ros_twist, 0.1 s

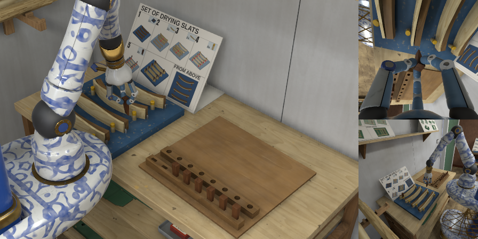R 426 142 166, 16 -3 -99, 97 -20 16, 14, tips 0 -12 144, 15 5 145, -16 6 145. Base. Camera -571 -1032 1240, 59 54 -60, 69 -73 2

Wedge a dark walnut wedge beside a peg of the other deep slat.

twist: {linear: {x: 0.047, y: 0.223, z: -0.003}, angular: {x: 0.03, y: -0.04, z: -0.15}}
gripper: {position: 0.000}
thumb: {thumb_x: 0.000, thumb_y: 0.000, thumb_z: 0.000}
index: {index_x: 0.000, index_y: 0.000, index_z: 0.000}
middle: {middle_x: 0.000, middle_y: 0.000, middle_z: 0.000}
cmd_vel: {linear: {x: 0.000, y: 0.000}, angular: {z: 0.00}}
